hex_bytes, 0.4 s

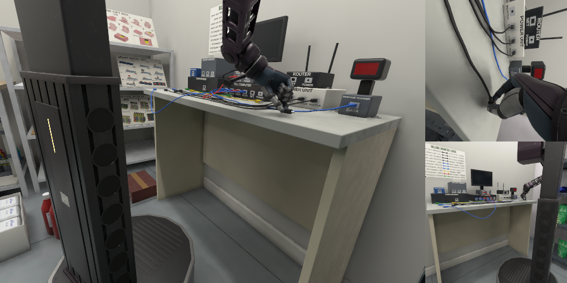R 196 67 527, 39 77 -50, 79 0 61, 0, tips 13 30 104, 13 50 105, 6 36 58, -8 34 52, -17 34 47. Base. Camera 939, 2 31 95, 100 -6 0

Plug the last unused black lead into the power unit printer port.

7CB93660361D7FF5B3FFF8008008008008008008018017D98018007E67FA7FD7E5800800800
